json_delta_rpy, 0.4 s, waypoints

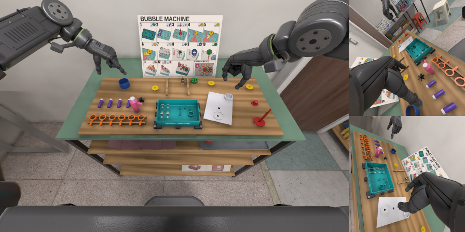R 452 -174 245, 0 1 -100, 79 61 0, 20, tips 12 17 104, 12 62 105, 6 37 62, -8 34 56, -18 33 50. L 567 240 193, 0 0 -100, 0 100 0, 60, tips 13 11 103, 13 -88 104, 5 -37 62, -9 -34 55, -18 -32 51. Base. Head 0 54. Camera 126 0 523, 58 0 -82, 0 -100 0

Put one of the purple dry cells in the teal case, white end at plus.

{"right": {"position": {"x": 9.8, "y": -117.1, "z": -58.1}, "rotation": {"roll": -0.5, "pitch": 0.0, "yaw": 21.5}, "grip": 0.25, "thumb": {"thumb_x": -0.2, "thumb_y": -0.5, "thumb_z": 0.0}, "index": {"index_x": -0.3, "index_y": 0.6, "index_z": -0.1}, "middle": {"middle_x": 0.2, "middle_y": 0.0, "middle_z": 0.2}, "ring": {"ring_x": -0.1, "ring_y": 0.3, "ring_z": 0.0}, "little": {"little_x": 0.4, "little_y": 0.1, "little_z": 0.2}}, "left": {"position": {"x": 0.1, "y": -0.1, "z": 0.0}, "thumb": {"thumb_x": -0.1, "thumb_y": -0.3, "thumb_z": 0.1}, "index": {"index_x": 0.3, "index_y": -1.4, "index_z": -0.1}, "middle": {"middle_x": 0.0, "middle_y": -0.1, "middle_z": 0.0}, "ring": {"ring_x": 0.0, "ring_y": -0.1, "ring_z": -0.1}, "little": {"little_x": 0.1, "little_y": -0.2, "little_z": -0.6}}, "base": {"forward": 0.2, "left": 0.0, "turn_left": 0.0}}
